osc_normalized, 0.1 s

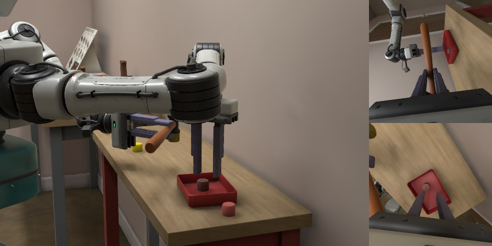R 395 -376 60, 0 0 -100, 21 -98 0, 38. L 440 -218 123, 12 -99 0, 0 0 -100, 21. Base. Camera -563 -1092 442, 76 62 -22, 63 -77 0

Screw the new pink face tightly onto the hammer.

[-0.069, -0.113, 0.008, 0.001, -0.001, -0.095, 0.30, 0.000, 0.000, 0.000, 0.000, 0.000, 0.000, 1.00, 0.000, 0.000, 0.000]
